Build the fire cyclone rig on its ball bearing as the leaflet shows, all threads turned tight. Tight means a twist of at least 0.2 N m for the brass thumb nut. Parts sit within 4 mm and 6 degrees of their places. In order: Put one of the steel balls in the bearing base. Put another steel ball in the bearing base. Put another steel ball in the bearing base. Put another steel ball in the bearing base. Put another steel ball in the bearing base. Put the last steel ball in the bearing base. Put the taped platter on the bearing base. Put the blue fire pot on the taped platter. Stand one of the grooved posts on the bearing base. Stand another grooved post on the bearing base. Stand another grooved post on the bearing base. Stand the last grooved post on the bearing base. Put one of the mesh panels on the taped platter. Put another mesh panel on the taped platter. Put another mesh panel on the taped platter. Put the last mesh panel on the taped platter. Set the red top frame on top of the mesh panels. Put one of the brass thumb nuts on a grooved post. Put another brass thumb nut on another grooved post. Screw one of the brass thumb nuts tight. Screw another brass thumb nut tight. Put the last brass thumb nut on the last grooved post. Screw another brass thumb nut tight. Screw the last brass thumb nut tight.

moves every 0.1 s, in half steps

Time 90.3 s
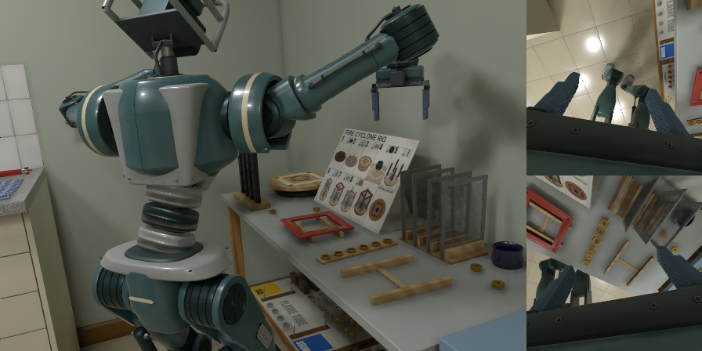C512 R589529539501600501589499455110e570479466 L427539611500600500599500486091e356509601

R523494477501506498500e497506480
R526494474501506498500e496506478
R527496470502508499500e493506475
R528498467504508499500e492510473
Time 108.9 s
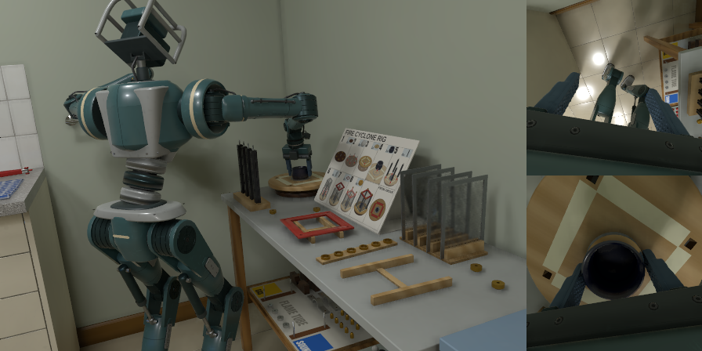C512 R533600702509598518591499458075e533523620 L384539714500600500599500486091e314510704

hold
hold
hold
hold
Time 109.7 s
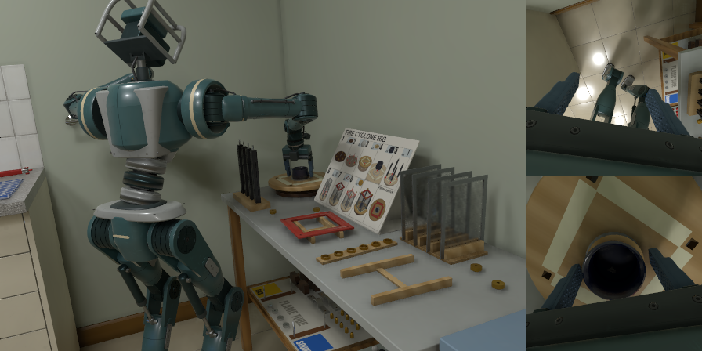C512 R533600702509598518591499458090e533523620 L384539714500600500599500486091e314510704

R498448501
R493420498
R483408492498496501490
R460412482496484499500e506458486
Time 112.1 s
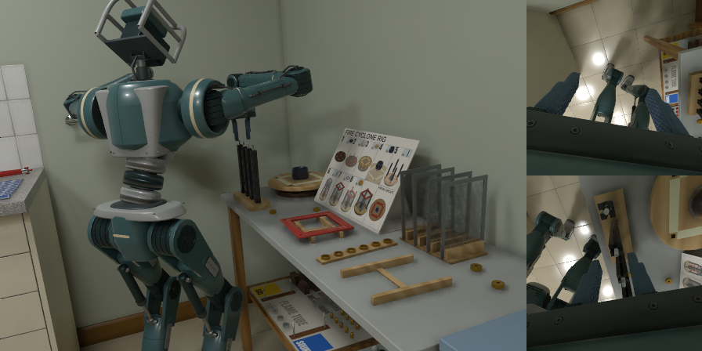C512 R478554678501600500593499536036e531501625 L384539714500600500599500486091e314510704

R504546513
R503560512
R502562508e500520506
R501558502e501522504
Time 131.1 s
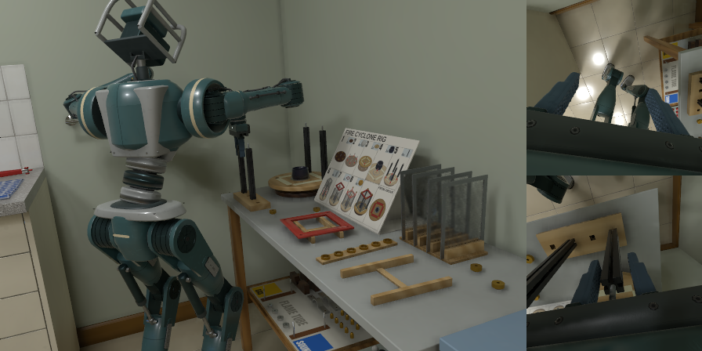C512 R473573693500600500464500593037e524511637 L384539714500600500599500486091e314510704

hold
hold
hold
hold
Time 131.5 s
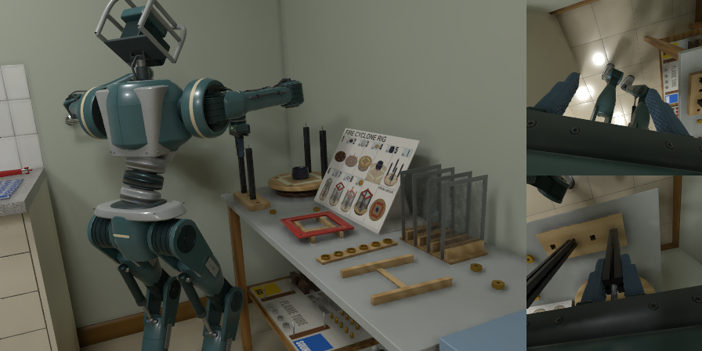C512 R473573693500600500464500593020e524511637 L384539714500600500599500486091e314510704

hold
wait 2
R500474500
R503446503
R520428513
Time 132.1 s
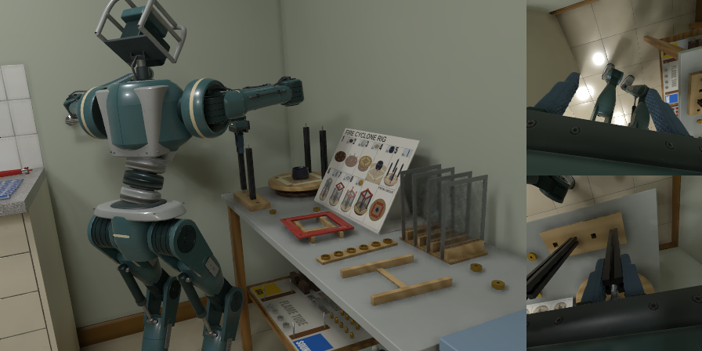C512 R473567693500600500464500593020e524509637 L384539714500600500599500486091e314510704

R542424524
R567444538
R584472549e501486496
R594484555
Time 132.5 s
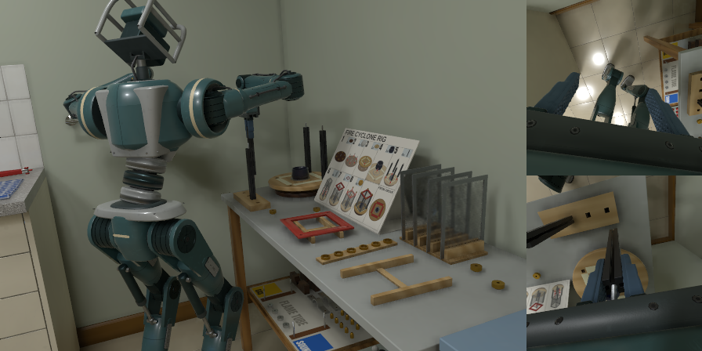C512 R487556701500600500465500593020e525505636 L384539714500600500599500486091e314510704

R594486555
R587490551
R576496543
R549514528
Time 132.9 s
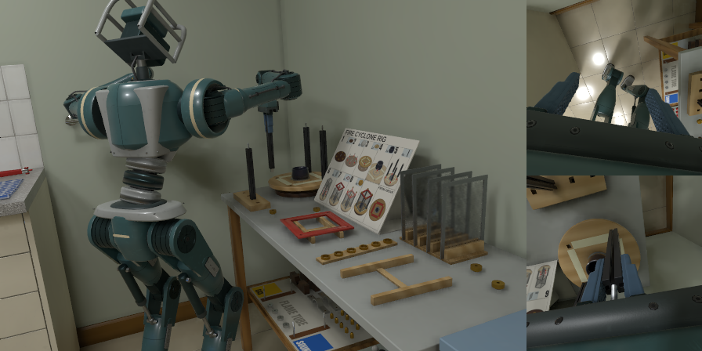C512 R506554712500600499465501594020e523505638 L384539714500600500599500486091e314510704

R518528512
R503524503
hold
hold
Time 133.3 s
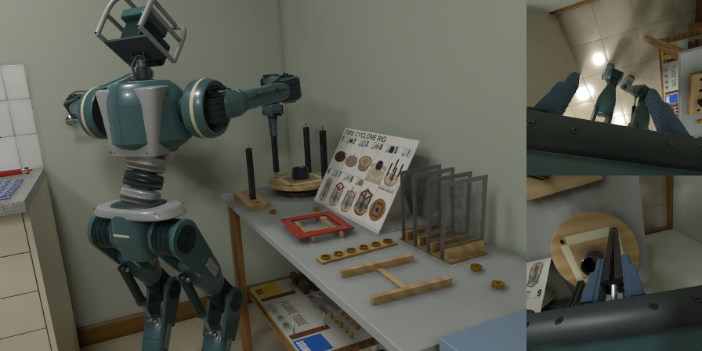C512 R508558713501600500465500593020e522507639 L384539714500600500599500486091e314510704

hold
R499500498
R499506498
R500510500
R500510500
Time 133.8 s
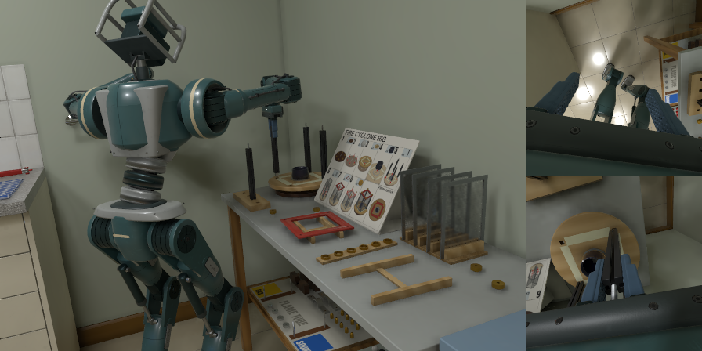C512 R508559713501600500465500594020e523508639 L384539714500600500599500486091e314510704

R500510500
R500510500e500498500
R500510500
R498510501
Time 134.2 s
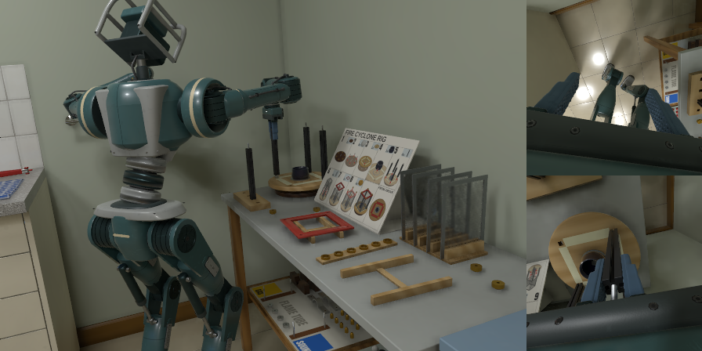C512 R508562713501600500464500593020e523508639 L384539714500600500599500486091e314510704

R499512498
R500510500
R500508500
R500510500
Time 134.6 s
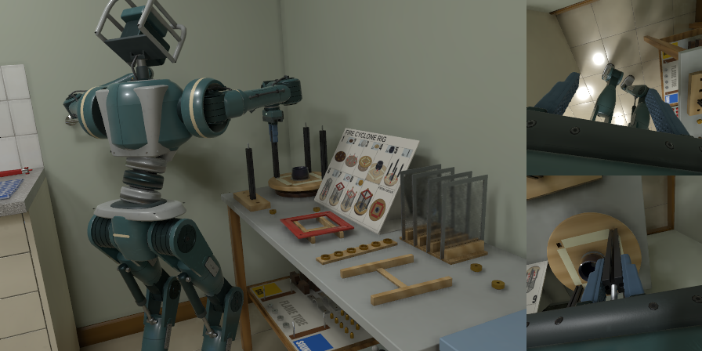C512 R508564713501600500464500593020e523509639 L384539714500600500599500486091e314510704

R500508500
hold
hold
hold
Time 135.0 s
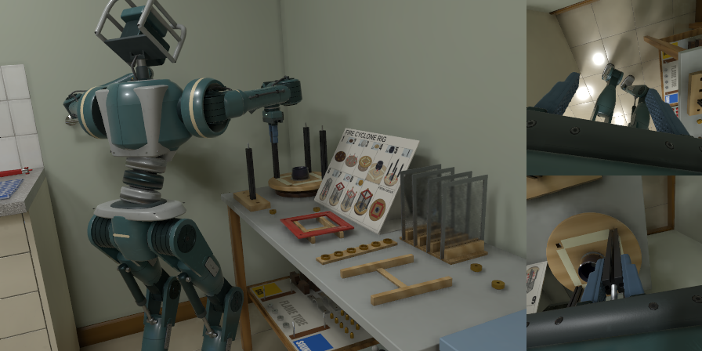C512 R508565713501600500464500593020e523510639 L384539714500600500599500486091e314510704

hold
hold
R500502500500500500514
hold
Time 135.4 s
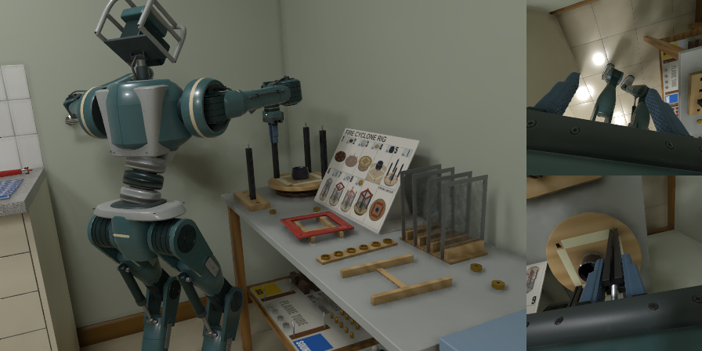C512 R508565713501600500464500593027e523510639 L384539714500600500599500486091e314510704

hold
hold
R500492500
R500468500
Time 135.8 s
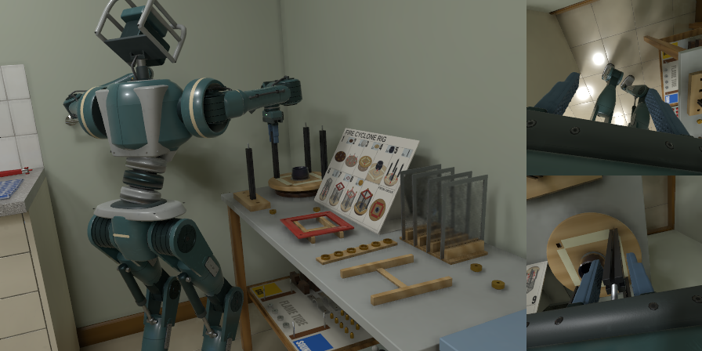C512 R508564713501600500465501593034e523510639 L384539714500600500599500486091e314510704

R500438500
R498410501
R496400493e492450500
R487402477e499448488
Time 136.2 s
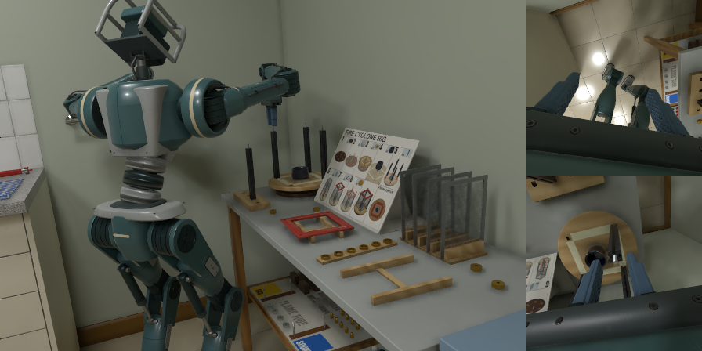C512 R507545712501600500465500594034e522502639 L384539714500600500599500486091e314510704

R477422456
R462468432
R453510413
R449530406e537512440
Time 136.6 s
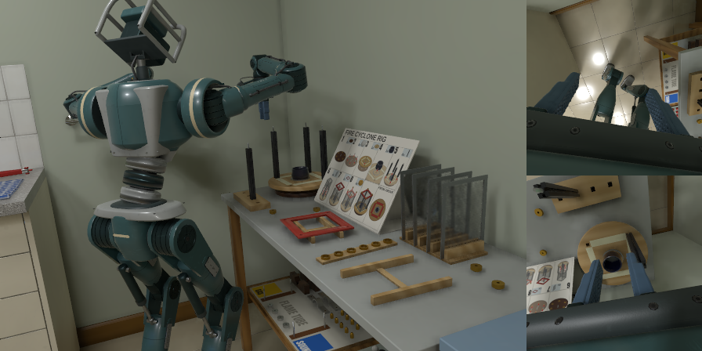C512 R499539696501600500465500594034e527498630 L384539714500600500599500486091e314510704

R449536406e532512443
R446538405e527512447
R447538407
R450536410
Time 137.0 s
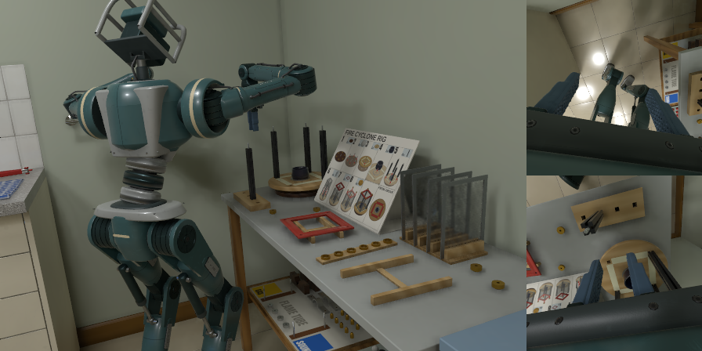C512 R488547676501600501465500594034e533501618 L384539714500600500599500486091e314510704

R456536423
R471538450
R488534478
R496522493
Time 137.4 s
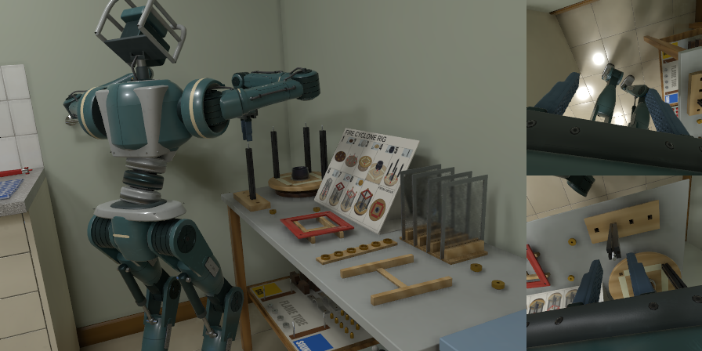C512 R483554667501600500465500594034e535504613 L384539714500600500599500486091e314510704

hold
hold
hold
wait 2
R499500502
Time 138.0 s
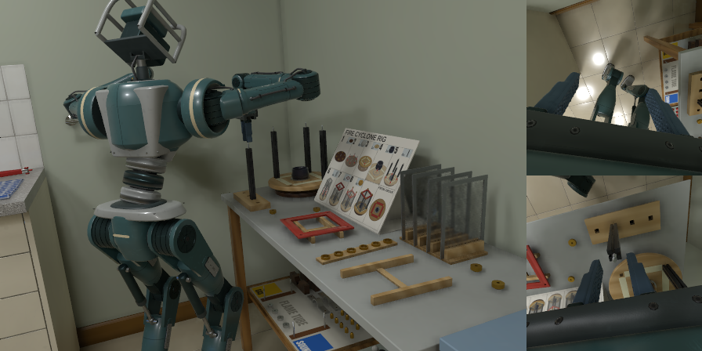C512 R483554667500600500465500594034e535504613 L384539714500600500599500486091e314510704

hold
hold
hold
R502524499
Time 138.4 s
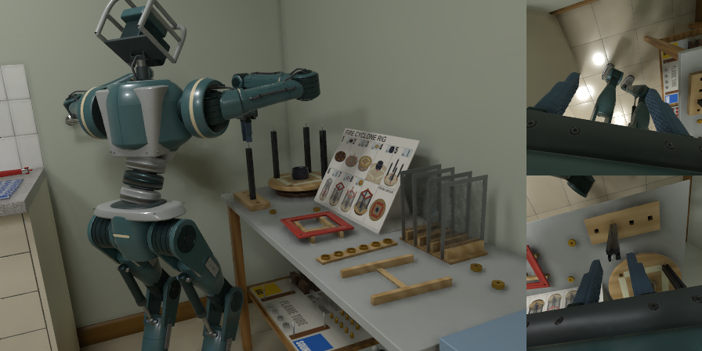C512 R483555667500600500465500594034e535504613 L384539714500600500599500486091e314510704

R502548499
R502560499e502518499
R500562500
R500558500
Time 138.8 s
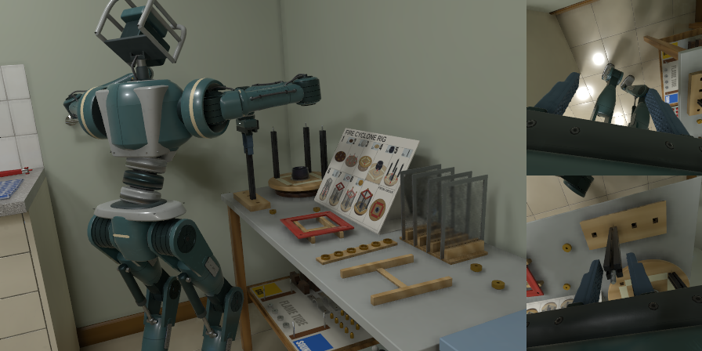C512 R483568667500600500464500593034e536509613 L384539714500600500599500486091e314510704

R500548500
R500528500
hold
hold
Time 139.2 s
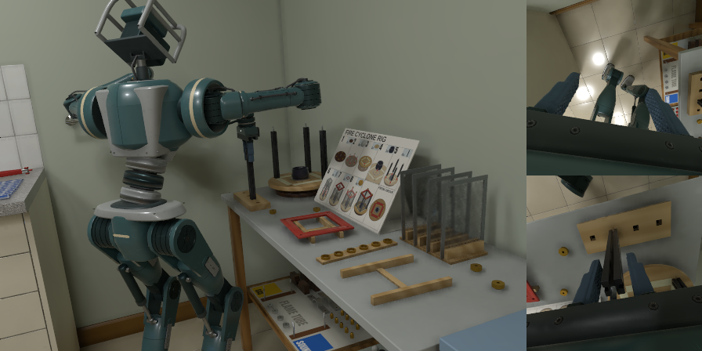C512 R483573667500600500464500593034e536512614 L384539714500600500599500486091e314510704

R500498500500500500466
hold
hold
hold
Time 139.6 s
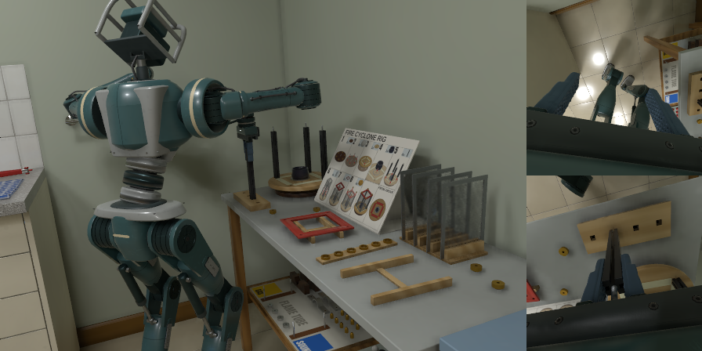C512 R483573667500600500464500593020e536512614 L384539714500600500599500486091e314510704

R500500500
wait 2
R500474500
R504448501
R522428506
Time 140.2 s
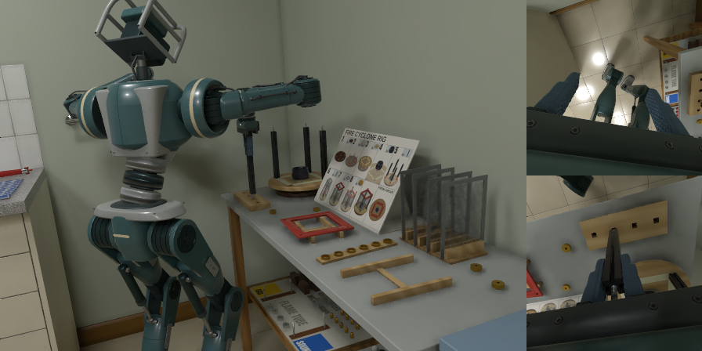C512 R484565667500600500464500593020e536510613 L384539714500600500599500486091e314510704

R545424512
R572444521
R592474526
R604486529e505498474
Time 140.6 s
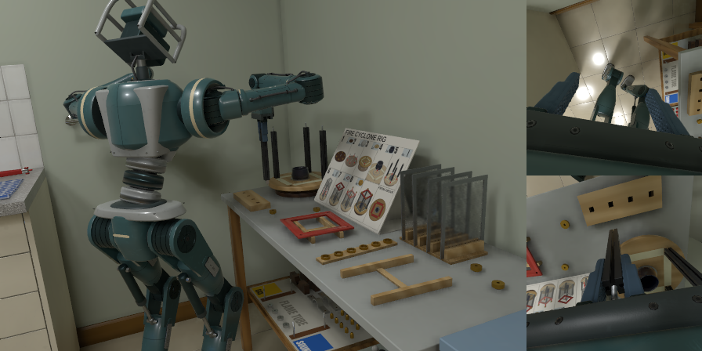C512 R501556672500600500465500594020e537507607 L384539714500600500599500486091e314510704

R604488529e503494481
R597490527
R583496523
R552514515
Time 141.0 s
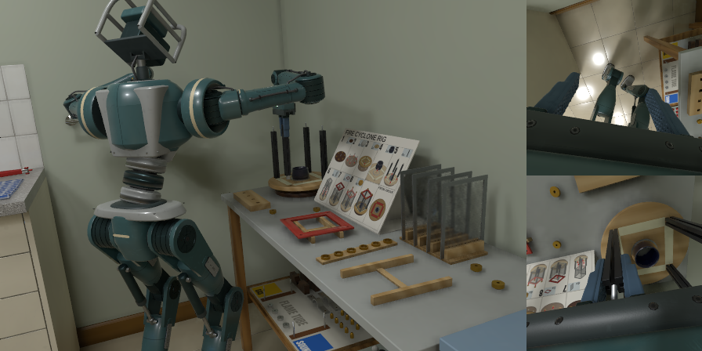C512 R520554677500600500465500594020e538507604 L384539714500600500599500486091e314510704

R519530507
R502524501
hold
hold
hold
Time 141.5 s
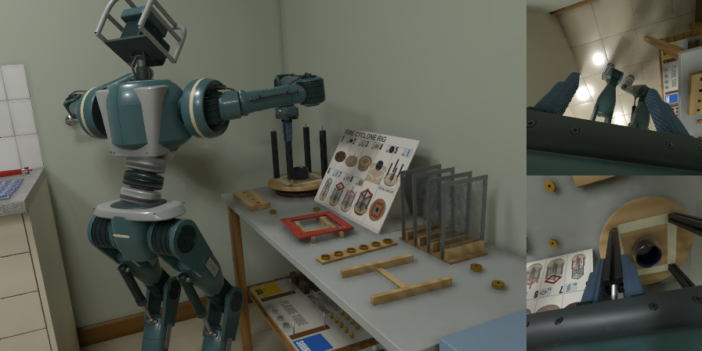C512 R521558678501600500465501594020e538508604 L384539714500600500599500486091e314510704

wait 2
R501502502
R501506502
R499510502
R498510501
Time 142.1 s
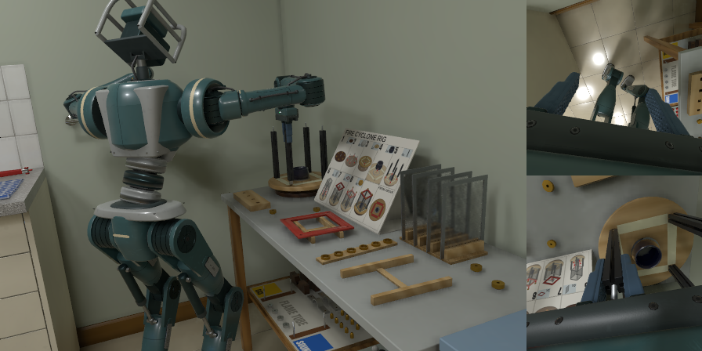C512 R521560678500600500465500594020e538509605 L384539714500600500599500486091e314510704

R500508500
R502508499
R500510500
R500510500
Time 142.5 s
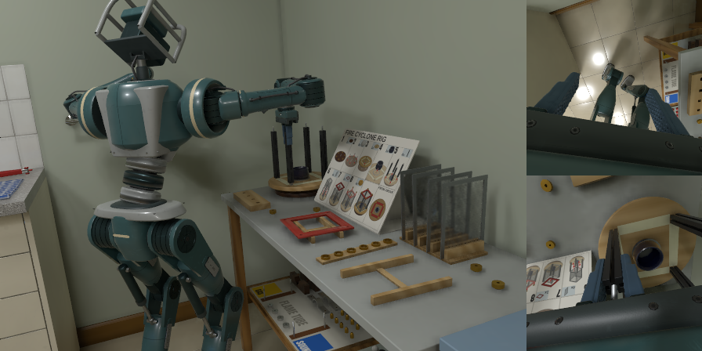C512 R521562678501600500465501594020e538510605 L384539714500600500599500486091e314510704

R500508500
R500508500
R500510500
R500508500
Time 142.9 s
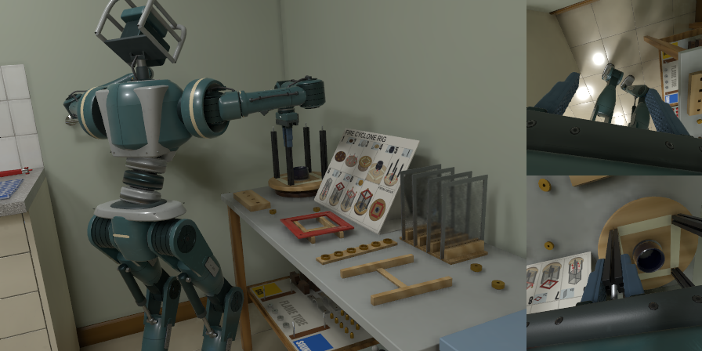C512 R521565678500600500465501594020e538510605 L384539714500600500599500486091e314510704

R500504500
hold
hold
R500502500500502500514
hold
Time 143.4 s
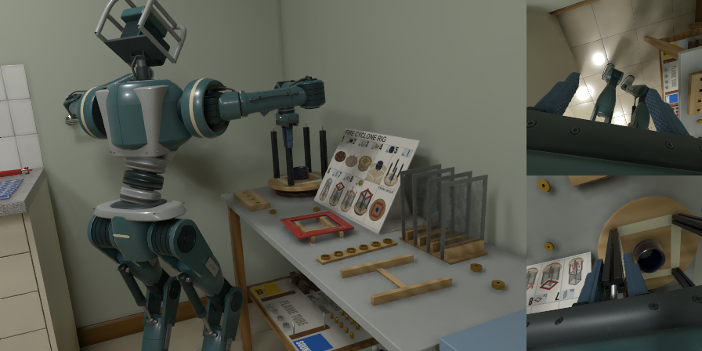C512 R521565678500600500465501594030e538511605 L384539714500600500599500486091e314510704

hold
hold
R500494500
R500484500
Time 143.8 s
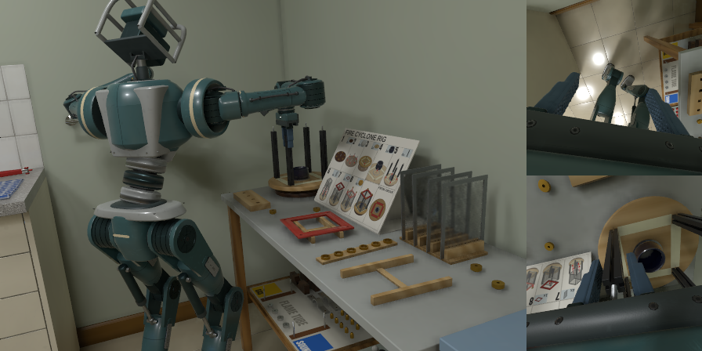C512 R521564678501600500465501594034e538511605 L384539714500600500599500486091e314510704

R500478500
R500478500
R500484500
R500492500
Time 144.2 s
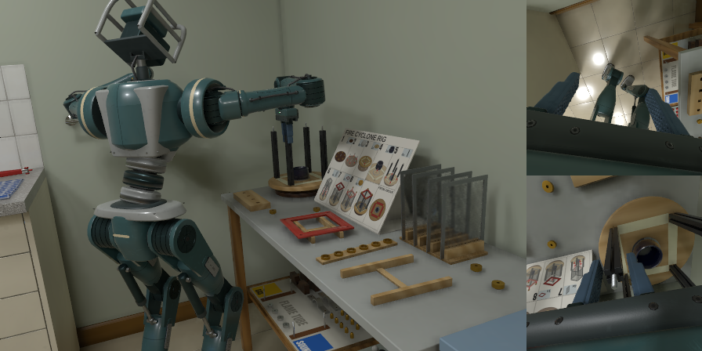C512 R521560678500600500465500594034e538509605 L384539714500600500599500486091e314510704

hold
hold
R500500500
R500492500e500484500 L500492500e500492500
R500476500e500470500 L500476500e500476500
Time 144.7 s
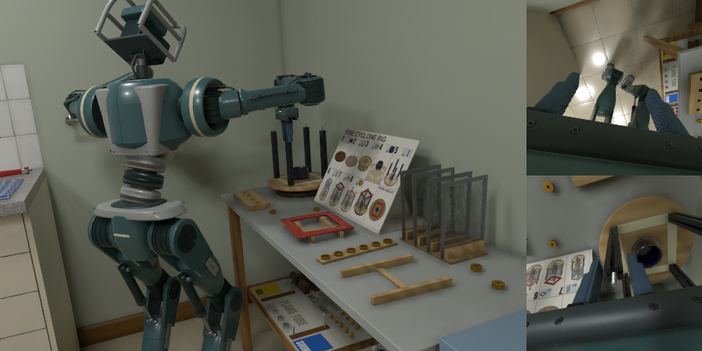C512 R521558678501600500465501594034e538508605 L384537714500600500599500486091e314509704

R500462500e500460500 L500462500e500460500
R500452500e500454500 L500452500e500452500
R500444500e500450500 L500444500e502450501
R500444500e500450500 L500444500e502450501
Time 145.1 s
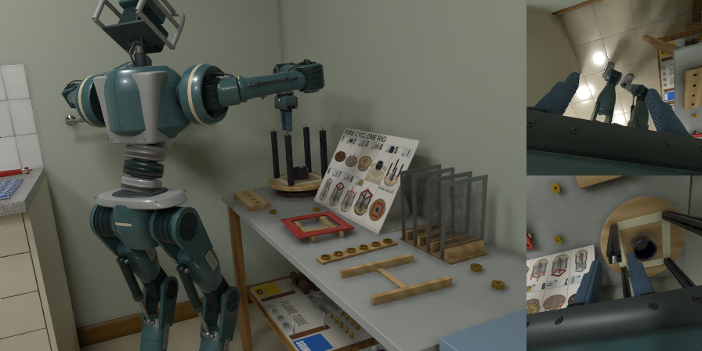C512 R521547678501600500465501594034e538498605 L384526714500600500599500486091e314499704

R500452500e500454500 L500452500e500454500
R500456500e500454500 L500456500e500456500
R500458500e500456500 L500458500e500456500
R500466500e500458500 L500466500e498458499
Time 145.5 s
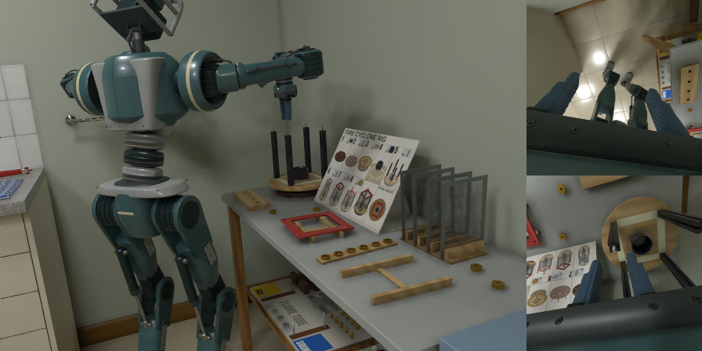C512 R521537678501600500465501594034e538488605 L384516714500600500599500486091e314489704

R500482500e500472500 L500482500e495472497
hold
hold
R500498500
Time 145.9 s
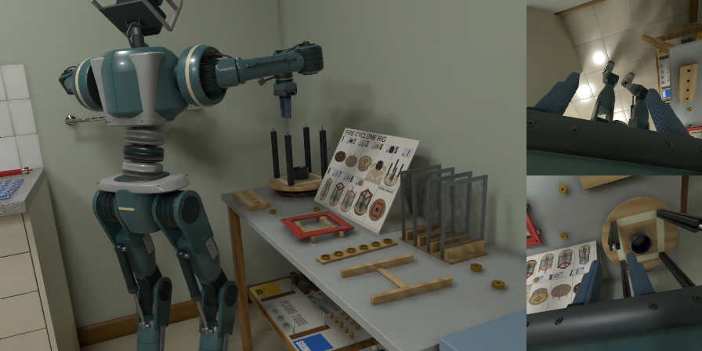C512 R521536678501600500465501594034e538485605 L384515714500600500599500486091e313486704

hold
hold
B499497500
B497491500
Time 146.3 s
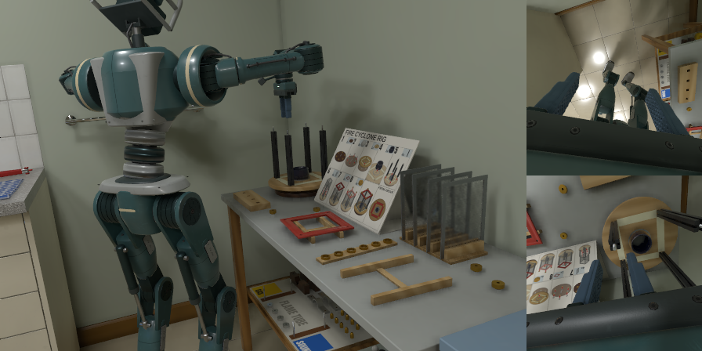C512 R522536678501600499465501594034e538485604 L384515714500600500599500486091e314486704

B494484500
B493481499
B494484499
B497492500
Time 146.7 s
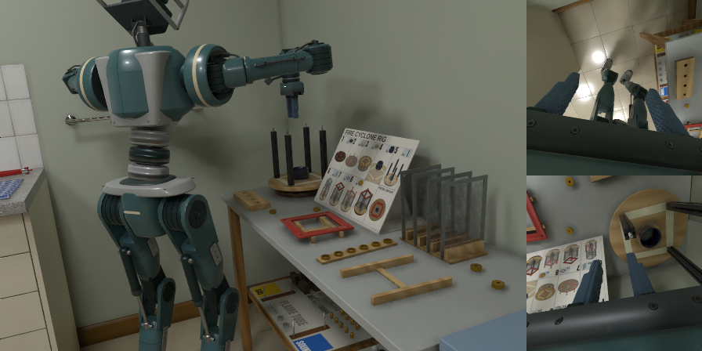C512 R528536671500600500466500594034e543484599 L391515708500600500599500485091e319486699

hold
hold
hold
hold
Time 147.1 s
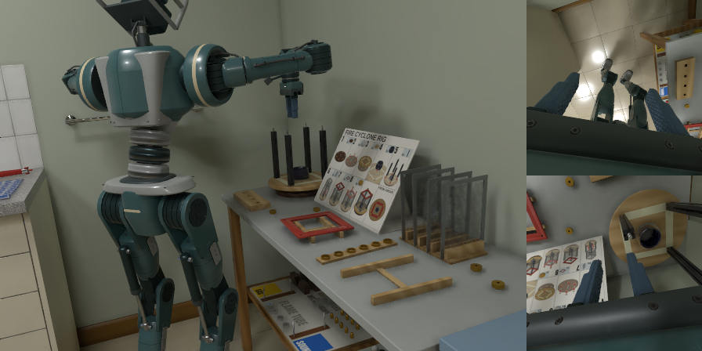C512 R527536672501600500465501594034e544484599 L390515708500600500599500486091e319486698

hold
hold
R511504478500516500500
R526508453500534500500
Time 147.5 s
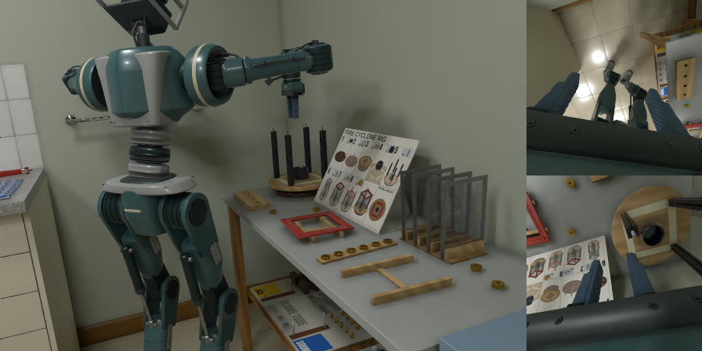C512 R529537669501600500473501596034e544485597 L390515708500600500599500486091e319486698

R539512431500548500500
R546514419500558500500
R550516411500564500500
R551518409500566500497
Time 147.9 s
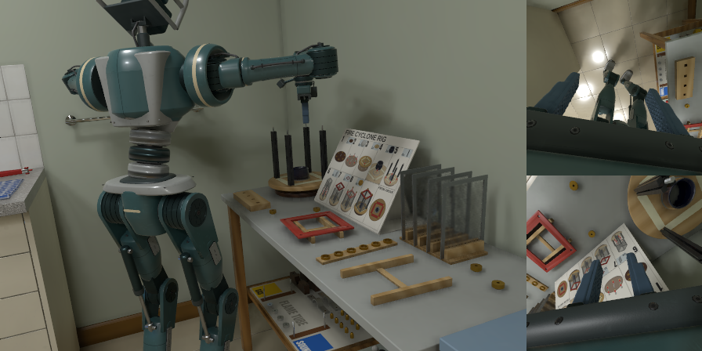C512 R539540651501600500518500598034e545488578 L390515708500600500599500486091e319486698

R549518409498566501500
R550516411498566501500
R550514411500564500500
R552516411500564500500
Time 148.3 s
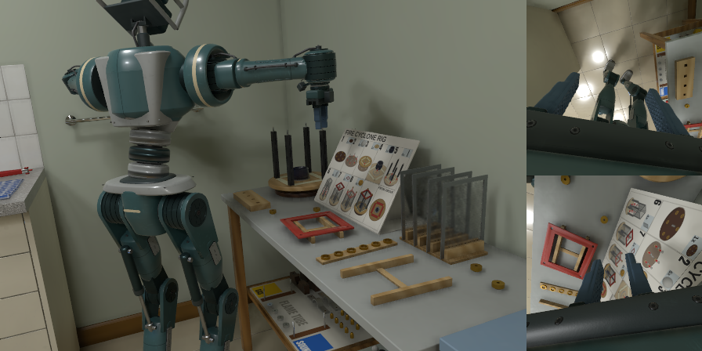C512 R550543631500600500563500578031e540490559 L390515708500600500599500486091e319486698

R550516411500564500500
R552516411498566501500
R550516411498566501500e465512441
R550518411500564500500e464514446 Le501504502
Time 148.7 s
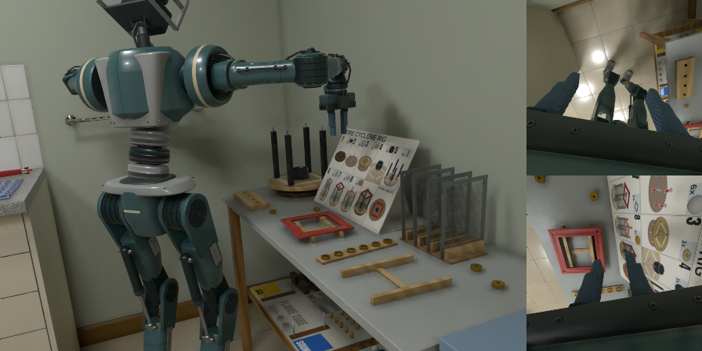C512 R561547611500600499592500538031e533492544 L390515708500600500599500486091e319486698

R550516411500564500500e466508451
R552516411500566500497e468504459
R550516411498564501500e472504466
R550516411498564499500e473506470
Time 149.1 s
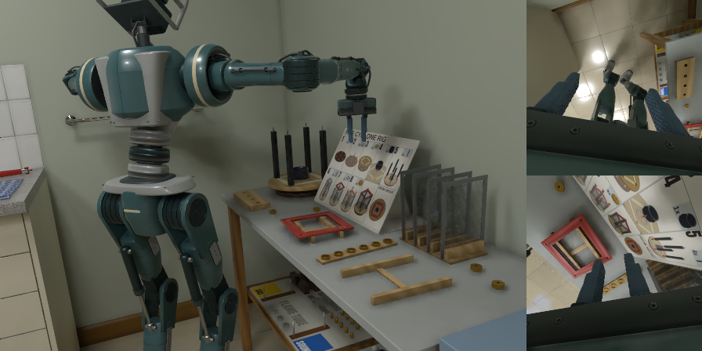C512 R573550592500600499599500490028e526494534 L390515708500600500599500486091e320487698

R552516411499564498500e477506475
R552516411500566500500e483502482
R552516411500566500500e489502489
R550516411500564500500e492504492
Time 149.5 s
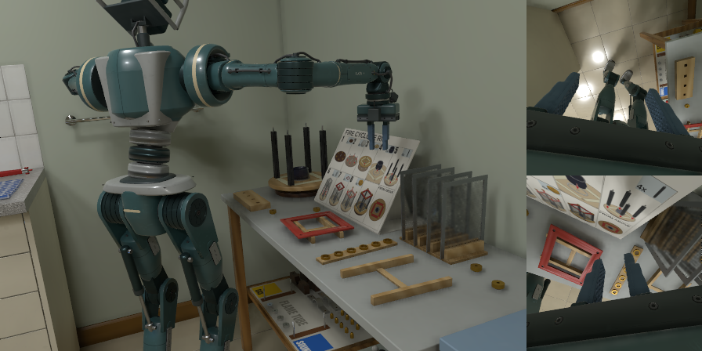C512 R584554572500600499582500443028e522495530 L390515708500600500599500486091e320486698

R550516411499564498500e497502497
R550518411498564499497e505500505
R551516413498562501500e510504512
R545516423500556500500
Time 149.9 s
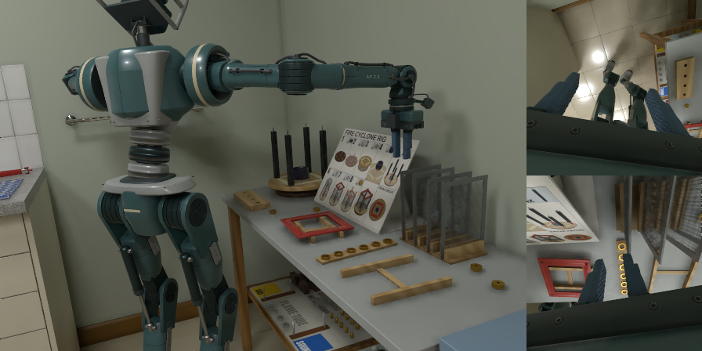C512 R595557553499600499547500412025e523495531 L390515708500600500599500486091e320486698

R530524450499536498500
R514530477499516498500
R505520495
hold
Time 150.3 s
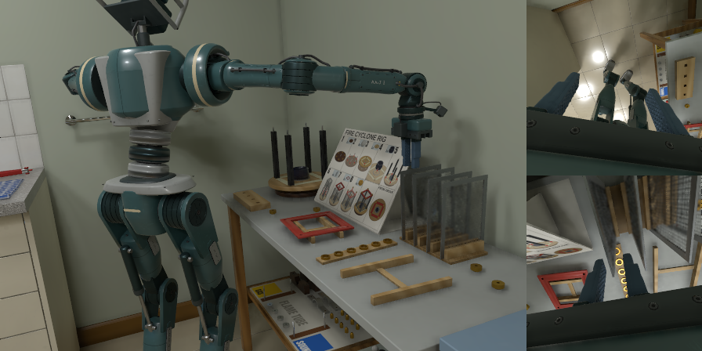C512 R598562548500600499536499407025e525496533 L390515708500600500599500486091e319486698

R501500502500500500500
hold
hold
R502522501
R505546505498500499500
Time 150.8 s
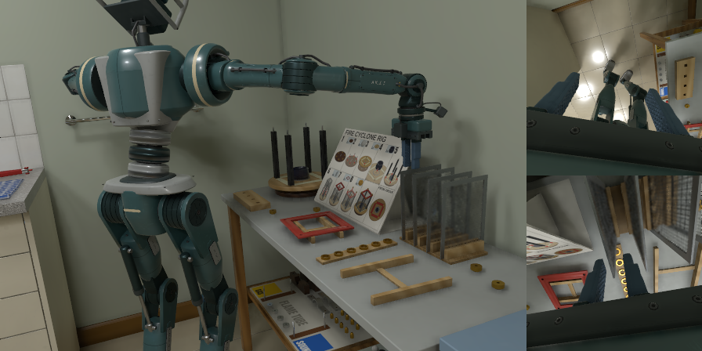C512 R598564548500600499536499407025e525496534 L390515708500600500599500486091e319486698

R505562505
R503564503
R502558499
R501548502
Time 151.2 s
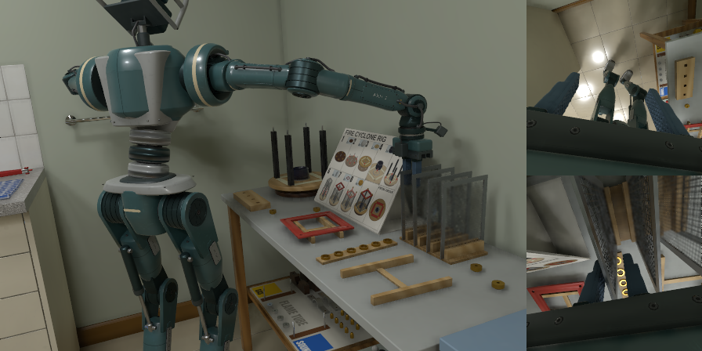C512 R599577548500600498536498407025e528497538 L390515708500600500599500486091e319486698

R500528500
hold
hold
R500500500500500500475
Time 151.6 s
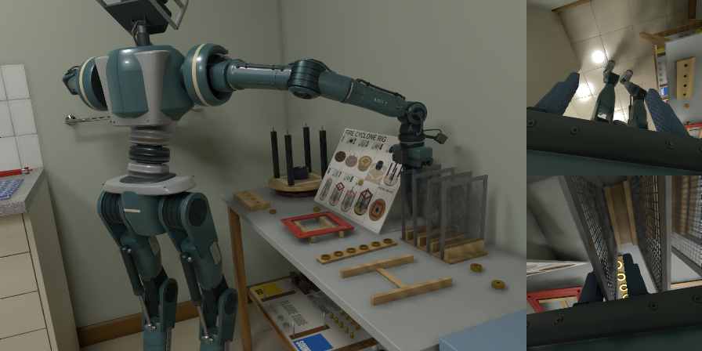C512 R599581548501600498536498407025e529498539 L390515708500600500599500486091e319486698

hold
R500500500
hold
hold
